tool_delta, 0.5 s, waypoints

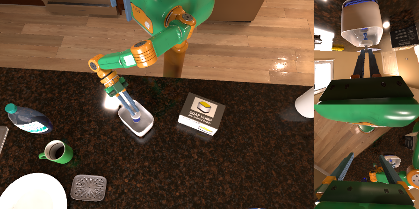R -130 585 618, 0 100 0, 65 0 -76, 80. L -93 809 319, 56 56 -62, 74 0 67, 11. Camera 1842, 0 92 39, 100 0 0

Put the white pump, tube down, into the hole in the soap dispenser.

R500501500500500500500 L529499521500501500489
